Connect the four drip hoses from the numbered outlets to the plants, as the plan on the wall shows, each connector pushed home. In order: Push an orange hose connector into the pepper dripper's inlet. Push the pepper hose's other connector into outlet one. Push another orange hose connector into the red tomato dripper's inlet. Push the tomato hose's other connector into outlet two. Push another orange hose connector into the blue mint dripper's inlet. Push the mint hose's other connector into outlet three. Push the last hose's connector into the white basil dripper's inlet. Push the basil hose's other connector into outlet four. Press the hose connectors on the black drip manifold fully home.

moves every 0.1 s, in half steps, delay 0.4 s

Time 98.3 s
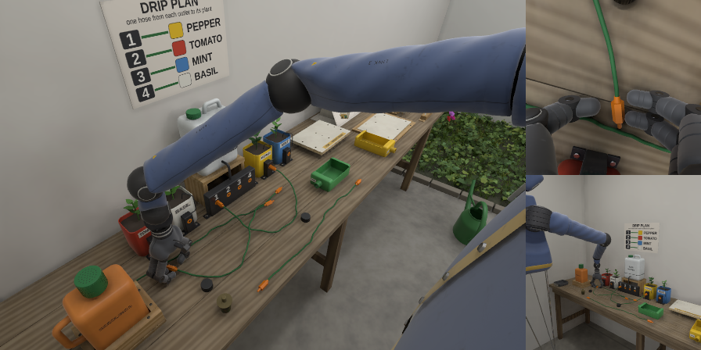C538 R426705390500600500452500412032t500472659i515526660m485527660e517562411

hold
Rt500501500
Rt500504500i500496500m500496500
Rm500495500
Rt500504500i500495500
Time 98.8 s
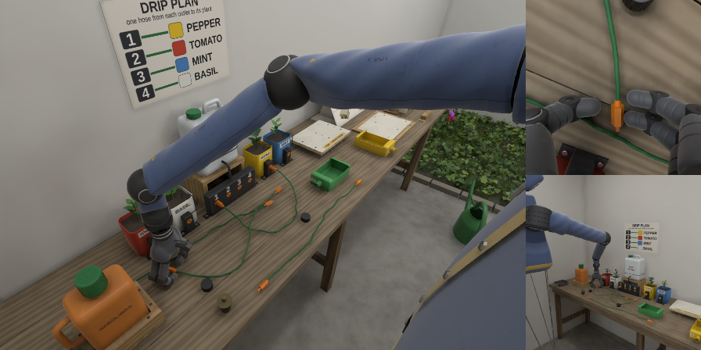C538 R427705388500600500466500406031t500472658i515526660m485525660e515559410

Rt500503500i500496500m500495500
Ri500496500m500496500
Rt500503500i500496500m500496500
Rt500503501i500496501m500496501
Rt500504501i500496501m500496501
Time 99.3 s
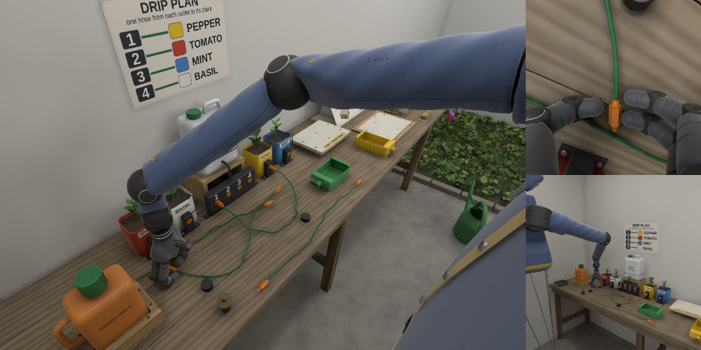C538 R427705388500600500466500406023t500476658i515522660m485521660e515559410

Rt500504500i500495500m500495500
Rt500499500i500495500m500500499
Ri500495500m500501500
Ri500495500m500501500
Ri500495500
